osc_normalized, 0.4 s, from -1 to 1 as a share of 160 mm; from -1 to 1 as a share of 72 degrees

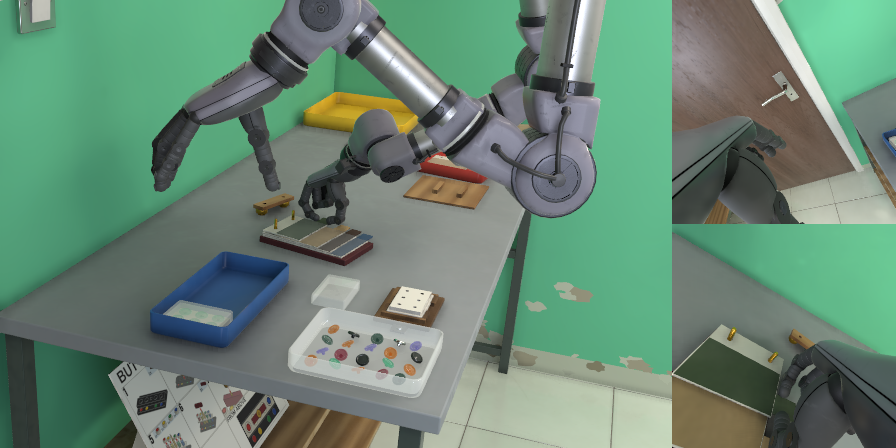R 289 -378 21, -2 1 -100, 76 -65 -2, 7, tips 15 30 109, 22 60 110, 5 45 64, -12 43 56, -28 40 51. L 415 289 318, 0 0 -100, -100 0 0, 96, tips 15 12 123, 26 -105 124, 5 -106 125, -16 -106 122, -40 -102 103. Base. Camera 308 1234 626, -3 -94 -35, -100 0 6

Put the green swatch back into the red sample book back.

[0.000, 0.000, 0.000, 0.000, 0.000, 0.000, 0.84, -0.017, -0.104, 0.046, 0.006, 0.095, 0.053, 0.000, 0.000, -0.001, 0.000, 0.000, 0.000, 0.000, 0.000, 0.000, 0.000, 0.000, 0.000, 0.000, 0.000, 0.000, -1.00, 0.000, 0.000, 0.000, 0.000, 0.000, 0.000, 0.000, 0.000, 0.000, 0.000, 0.000, 0.000, 0.000, 0.000, 0.000, 0.000, 0.000, 0.000]
